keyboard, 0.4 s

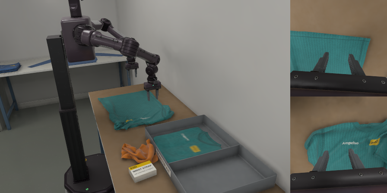R 21 675 1496, 0 100 0, -95 0 -32, 50. L -145 672 1989, 0 100 0, 95 0 32, 50. Base. Camera 1645, -2 40 92, 100 5 0

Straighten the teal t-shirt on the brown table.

R> a3 f33 s1
